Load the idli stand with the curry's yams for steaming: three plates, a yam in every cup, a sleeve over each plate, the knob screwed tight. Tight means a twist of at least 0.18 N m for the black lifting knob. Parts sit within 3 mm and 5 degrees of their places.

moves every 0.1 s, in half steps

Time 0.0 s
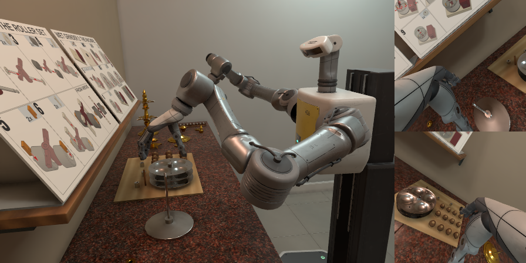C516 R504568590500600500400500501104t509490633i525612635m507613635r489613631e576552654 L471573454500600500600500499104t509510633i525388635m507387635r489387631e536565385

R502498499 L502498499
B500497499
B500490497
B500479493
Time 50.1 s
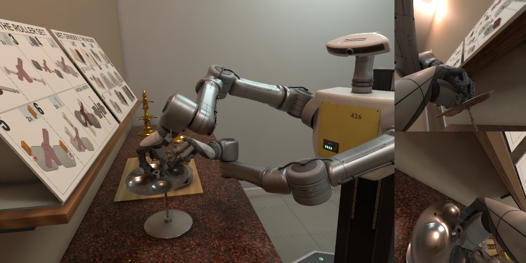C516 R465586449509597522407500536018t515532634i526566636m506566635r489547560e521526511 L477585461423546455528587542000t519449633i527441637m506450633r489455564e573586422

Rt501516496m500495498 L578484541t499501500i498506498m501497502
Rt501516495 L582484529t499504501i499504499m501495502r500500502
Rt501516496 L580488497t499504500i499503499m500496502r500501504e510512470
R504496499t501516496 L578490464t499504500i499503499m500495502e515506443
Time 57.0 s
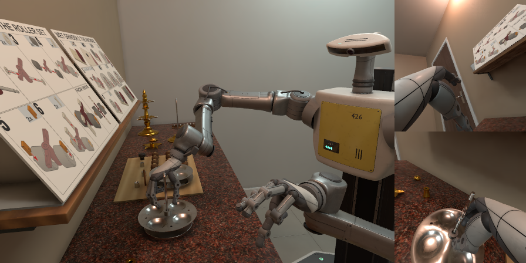C516 R469618459508596473404500471043t514522634i526580636m507580635r489544571e515548565 L523580365423546455528587541104t509510633i525389635m507387636r489456571e640607356

R495476583509516501500
R492484610513520499500
R493486627515524499500e531466565
R491486634516524498500
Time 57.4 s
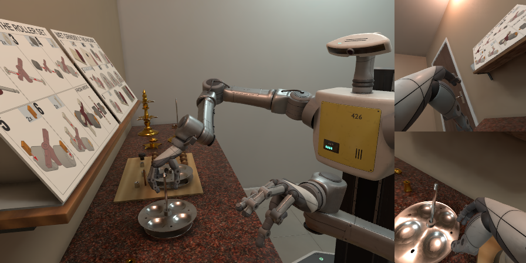C516 R467614480505598479401502484048t513519634i526582636m507583635r489544571e520542577 L522580366423546455528587541104t509510633i525389635m507387636r489456571e640607356

R492486636516524498500
R492490636516524498500
R490492637516526498500
R489494635516526498500
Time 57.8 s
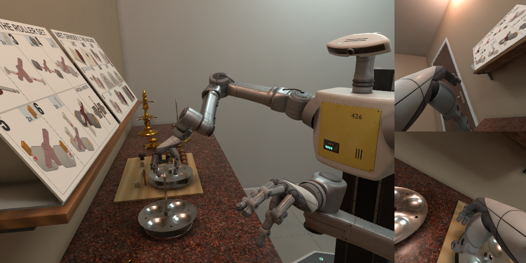C516 R465612508503599489400503502048t513519634i526582636m507583635r489544571e529538592 L523580366423546455528587541104t509510633i525389635m507387636r489456571e640607356

R489496635516526498500e537486546
R490498637519526499500e537482542
R490498637519526499500
R491502634517524500500
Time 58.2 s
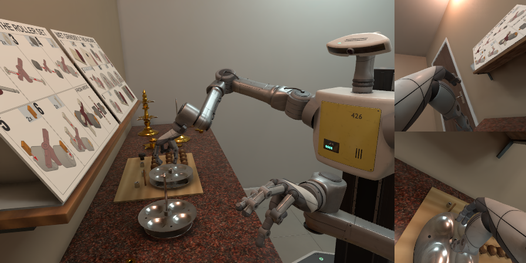C516 R463612536503600500402503521048t513519634i526582636m507583635r489544571e538535602 L523580366423546455528587541104t509510633i525389635m507387636r489456571e640607356

R491506634516524498500
R491506628516524498500
R492508614515522499500
R494522586511516500500
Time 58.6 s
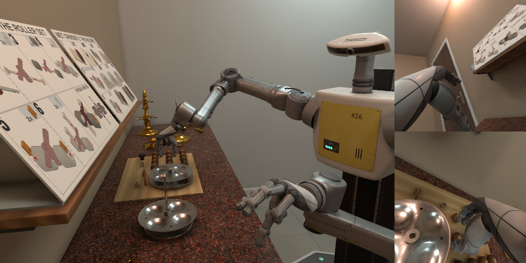C516 R461613563505599509407501537048t513519634i526582636m507583635r489544571e544535609 L522580366423546455528587541104t509510633i525389635m507387636r489456571e640607356

R497534559509512501500
R501536530
R502528510
R503514501
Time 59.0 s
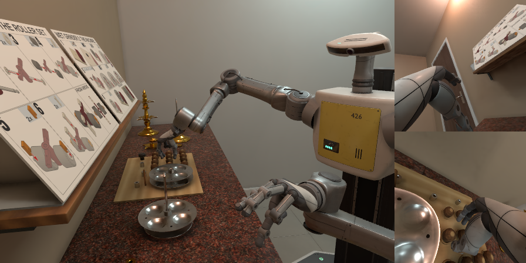C516 R460620571506599513409500542048t513519634i526582636m507583635r489544571e544537609 L522580366423546455528587541104t509510633i525389635m507387636r489456571e640607356

hold
hold
hold
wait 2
R501496497
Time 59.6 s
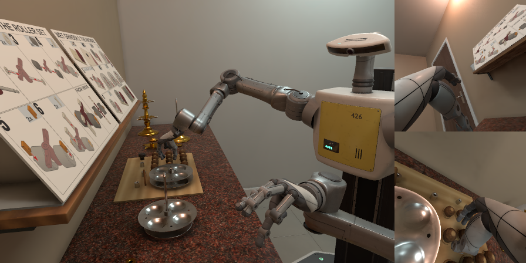C516 R460621571505599513409500542048t513519634i526582636m507583635r489544571e544537609 L522580366423546455528587541104t509510633i525389635m507387636r489456571e640607356

hold
R503496497
hold
hold
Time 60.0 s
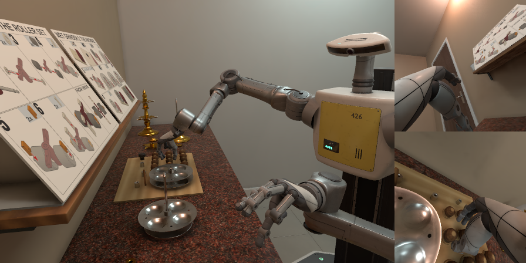C516 R460621571505599513409500542048t513519634i526582636m507583635r489544571e544537609 L522580366423546455528587541104t509510633i525389635m507387636r489456571e640607356

R502504499500502500500
R504514499t501504500i500498500m500498500
R504528500t501507500i500495500m500495500
R505534502i500495500
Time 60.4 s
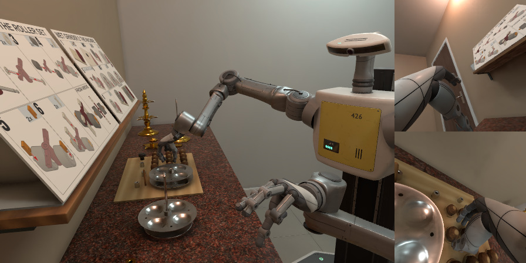C516 R460625571506599513409500542040t514524634i526579636m507580635r489544571e543538609 L522580366423546455528587541104t509510633i525389635m507387636r489456571e640607356

R506532504t501505500i500495500m500495500e488506490
R505522502t501505500i500495500m500495500
R504508499i500495500m500495500
Rt501504500i500495500m500495500
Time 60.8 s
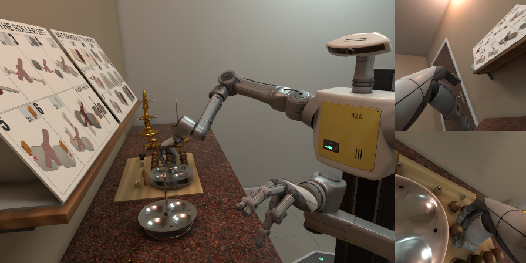C516 R461630571506599513409500542029t515528634i526574636m507574635r489544571e542539608 L522580366423546455528587541104t509510633i525389635m507387636r489456571e640607356

Rt500500499i500499500m500495500
Rm500498500
Rt501505499i500497499r500500499
Rt501511498i499495499m500498499r500500497
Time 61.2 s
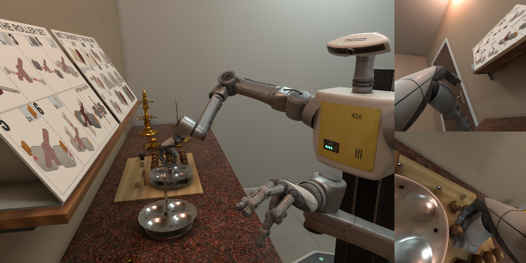C516 R461630571506599513409500542028t515528634i526572635m507572636r489544571e542539608 L522580366423546455528587541104t509510633i525389635m507387636r489456571e640607356

Rt501509499i499496499m500498499
Rt501509498i499495499r500500497
Rt500508499m500497499r500500497
Rt500508499r500500497
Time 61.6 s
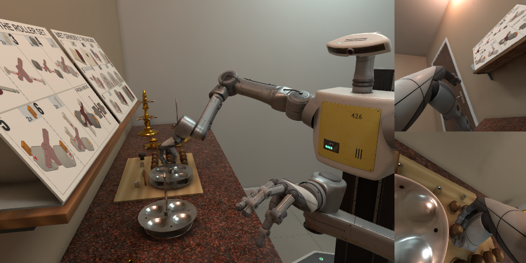C516 R461630571506599513409500542027t515529634i525572636m507572635r489544567e542539608 L522580366423546455528587541104t509510633i525389635m507387636r489456571e640607356

R503496501t500508499r500500497
R502486499
R502470499t500508498r500501497
R502442495
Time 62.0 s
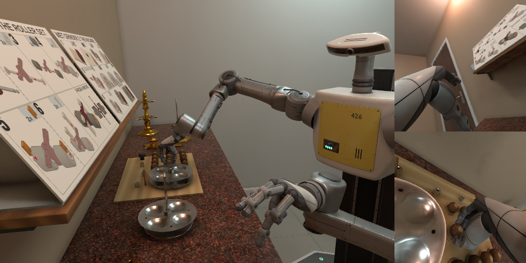C516 R461626571506599513409500542027t515530635i526572636m507572635r489544563e543538608 L522580366423546455528587541104t509510633i525389635m507387636r489456571e640607356

R501418487500498500500
R502396465500496500500t500508498r500501498
R503388441500494500500t500508498
R505396411502492499500t500508498r500501498
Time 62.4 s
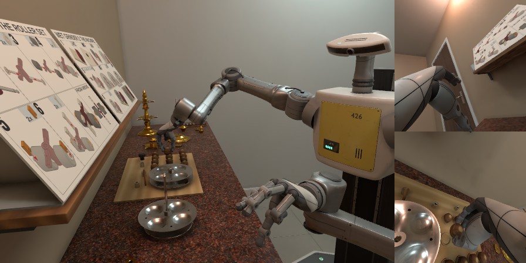C516 R461606563505599512408499540027t515530634i526572636m507572635r489546561e545534609 L523580366423546455528587541104t509510633i525389635m507387636r489456571e640607356

R505412389502490499500t500509497m499496498r500501499
R504426376500488500500t500511497i499494498e450482442
R505434372500486500500t500511497i499493498m500495498e448476432
R506438369500486500500t500509498i500494499m500497499
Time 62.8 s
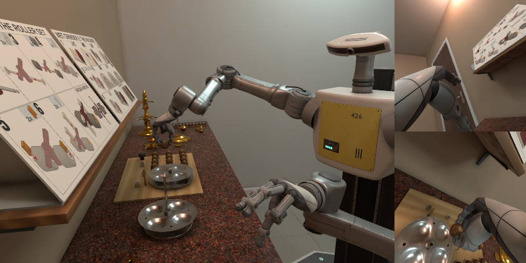C516 R461591538504599513405499531026t515530634i525572635m507572635r489546560e537530599 L522580366423546455528587541104t509510633i525389635m507387636r489456571e640607356

R505444366500486500500t500508498i500495499
R504452364499486498500t500509498
R506458363500486500500t500507499
R505464361500486500500t500508498e454484396
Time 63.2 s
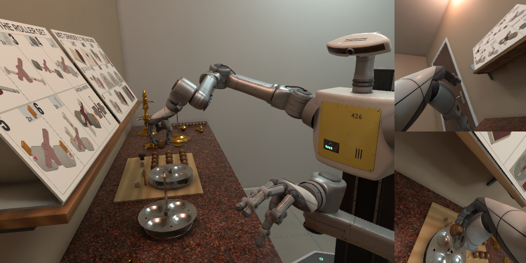C516 R462582510503599514402500522027t515529634i526572635m506572635r489546560e526527582 L522580366423546455528587541104t509510633i525389635m507387636r489456571e640607356

R507470360500486500500t500510498e458484390
R506478359498486501500t500509498e463490386
R506484359498486501500t500508498e469498384
R504490359498486501500t500508498e474506380
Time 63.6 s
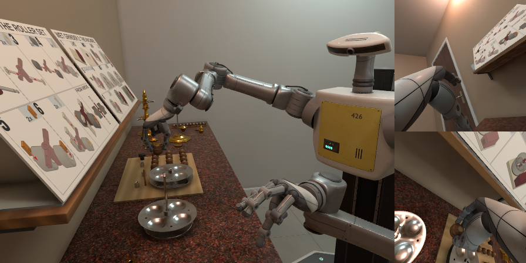C516 R462578481502599514401500512026t515529634i526572635m506572635r489546560e519524559 L523580366423546455528587541104t509510633i525389635m507387636r489456571e640607356

R504496359501484502500t500509498i499494499e481508377
R505504361499484503500t500511498m500496499e487512376
R505512367498486501500t500511497e495516380
R505530389498488501500t500512497i499493498m500495498
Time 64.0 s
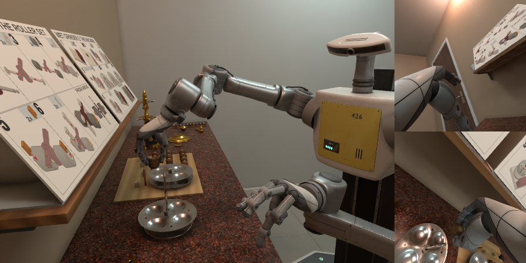C516 R463580453501599514400501502026t515530634i526572636m507572635r489546560e516526534 L523580365423546455528587542104t509510633i525389635m507387636r489456571e640607356

R504552415499490503500t500511497
R501578452t500511497
R500596478t500511497
R499604498t500512497m500496499e489556487
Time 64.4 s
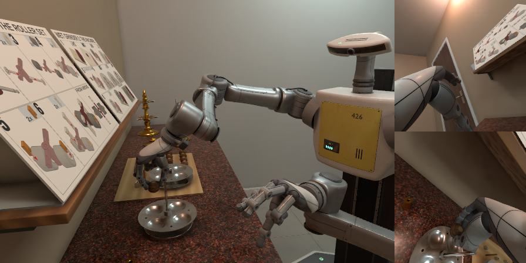C516 R463596443500599515400500499026t515530634i526572635m507571635r489546560e515534523 L523580365423546455528587542104t509510633i525389635m507387636r489456571e640607356

R501604502t499508499i499495499m500497500e490556491
R501598504t500509498m500497499e492554490
R501588504t499508498
R501564504t499508498
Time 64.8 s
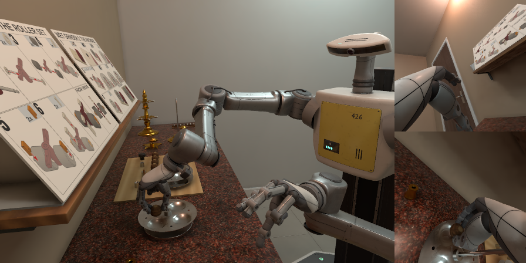C516 R463614443499599514400500499026t515530634i526572636m507571635r489546560e513545522 L523580365423546455528587542104t509510633i525389635m507387636r489456571e641607356

R501538502t499508498m500497499
R501516502t499508498
Rt499508498
Rt499508498
Rt499508498
Rt499508498
Rt499508498
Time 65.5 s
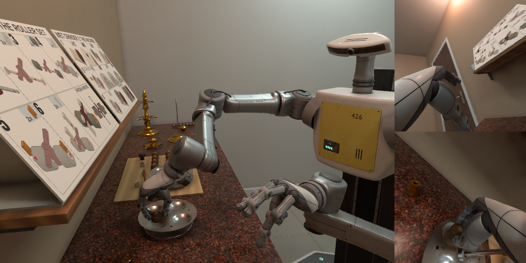C516 R463619443499599514400500499026t515529634i526572636m507571635r489546560e513548521 L523580365423546455528587541104t509510633i525389635m507387636r489456571e640607356

R501498504t499508498
R502498506t499508498
Rt499508498
Rt499508498
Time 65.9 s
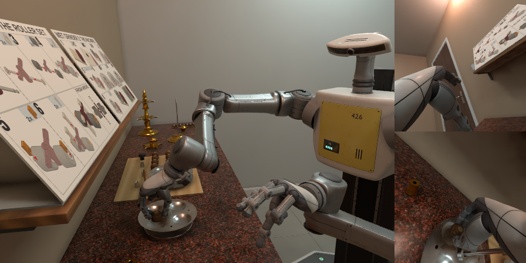C516 R463619443499599514400500499026t515529634i526572636m507571635r489546560e513548522 L523580365423546455528587541104t509510633i525389635m507387636r489456571e640607356

Rt499508498
Rt499508498
R501504502t499508498
R500510500t499508498
R500516500499498498500t499508498
R501518502t499508498
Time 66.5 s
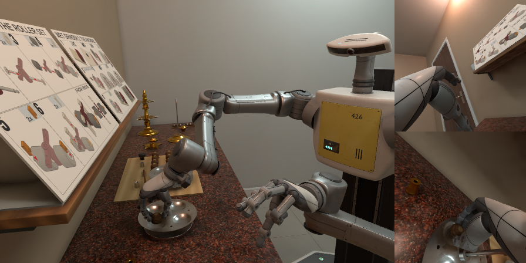C516 R463621443500599514400500498026t515529634i526572636m507571635r489546560e513549522 L523580365423546455528587542104t509510633i525389635m507387636r489456571e640607356

R501514502t499508498
R501506502t499508498
R501500502t499504499i500497499m500499499
Rt500500501i500499500m500499500
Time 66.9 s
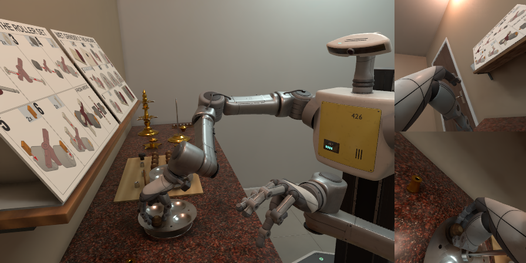C516 R462624443500599514400500498027t515529634i526572636m507571635r489546560e513551522 L523580365423546455528587542104t509510633i525389635m507387636r489456571e640607356

Rt500499500i500501500m500501500
hold
Rt500500499i500502500m500502500
Rt500499500m500502500
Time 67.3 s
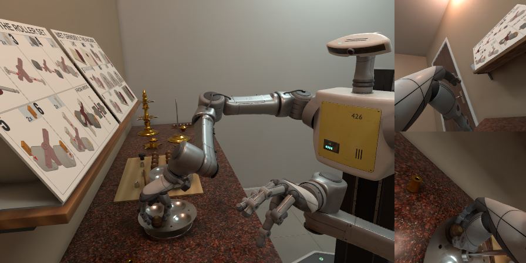C516 R462624443500599514400500498030t515528634i526574636m507573635r489546560e513551522 L523580365423546455528587542104t509510633i525389635m507387636r489456571e640607356

Rt499496500i500505500m500505500
Rr500498505
hold
Rr500499506
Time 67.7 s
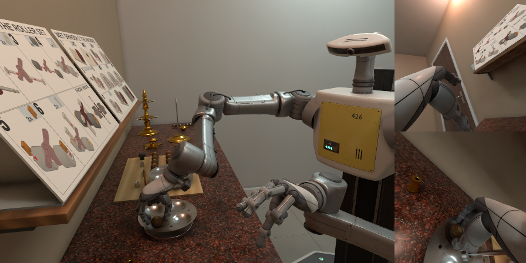C516 R462624443500599514400500498037t514524634i526578636m507577635r489545563e513551522 L523580365423546455528587541104t509510633i525389635m507387636r489456571e640607356

Rr500499506
Rr500499505
Rr500499504
hold
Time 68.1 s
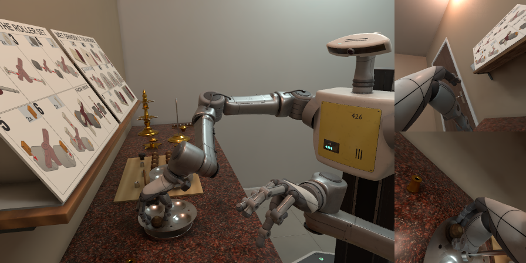C516 R462624443500599514400500498039t514524634i526579636m507578635r489543571e513551522 L523580365423546455528587541104t509510633i525389635m507387636r489456571e640607356

hold
R503486501
R503470501
R501442502e503468497
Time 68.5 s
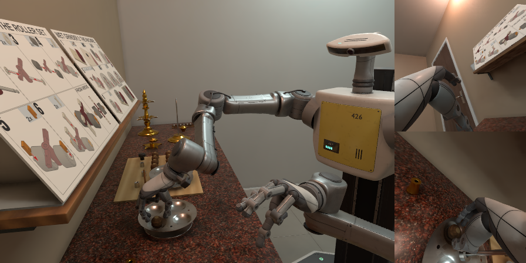C516 R463620443500599514400500498039t514524634i526579636m507578635r489543571e513549522 L523580365423546455528587541104t509510633i525389635m507387636r489456571e640607356

R501416502e505454502
R501386502e509438501
R501368504
R501362508
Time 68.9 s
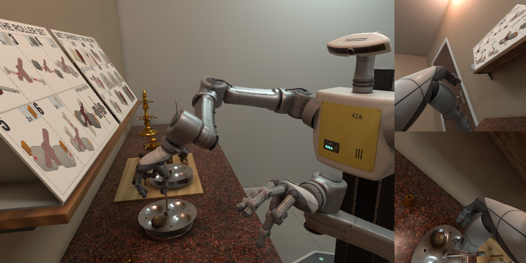C516 R462597443500599513400500498039t514524634i526579636m507578635r489543571e514537524 L523580365423546455528587541104t509510633i525389635m507387636r489456571e641607356

R499376520500502500500t500498500i500501500m500502500
R494406545500504500500t499495500i500504500m500505500
R491440572498504501500e502468557
R485478602498506501500e498486586
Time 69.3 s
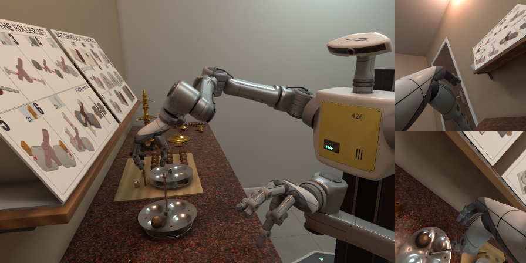C516 R461580454499599512400499500047t513519634i526582636m507582635r489543571e516528531 L523580365423546455528587542104t509510633i525389635m507387636r489456571e641607356

R479506626496508500500t500499500e499498603
R478524639496510500500
R479530641496510500500
R479532641497508499500
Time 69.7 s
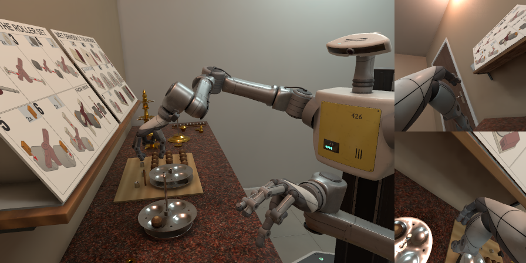C516 R456585481500600509400499507048t513519634i526583636m507583635r489543571e517528555 L523580366423546455528587541104t509510633i525389635m507387636r489456571e641607356

R479534641497508499500e522518609
R479534641496510500500e528516603
R480536640496510501500e534514596
R480540638496510501500e538514590
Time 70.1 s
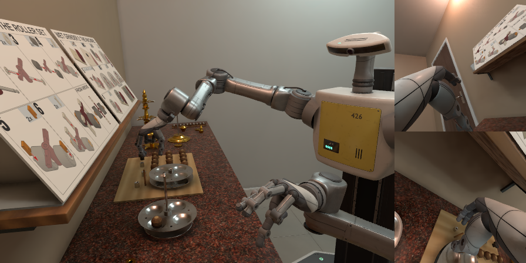C516 R452592510500600507401499513048t513519634i526583636m507583635r489543571e523531578 L523580366423546455528587541104t509510633i525389635m507387636r489456571e641607356

R480540638496508500500
R480542638496508500500
R479542636496508501500
R480544634496510501500
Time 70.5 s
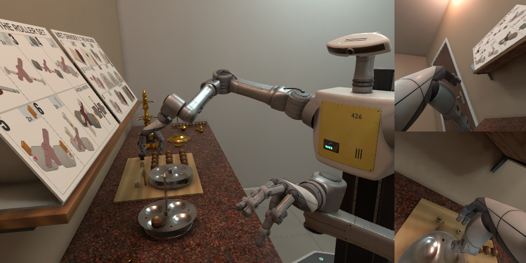C516 R447601538500600503402500518048t513519634i526583636m507583635r489543571e532535595 L523580366423546455528587541104t509510633i525389635m507387636r489456571e641607356

R480546634496510501500
R481546631496508501500e533508541
R481546625496508501500e527506532
R486550599498506501500
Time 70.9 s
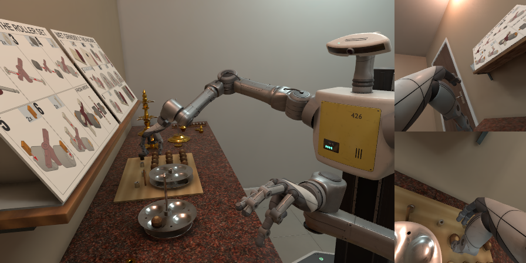C516 R443612564501600500403500524048t513519634i526583636m507583635r489543571e540536605 L523580366423546455528587541104t509510633i525389635m507387636r489456571e641607356

R492554569498506501500
R498546533
R501534513
R503518501
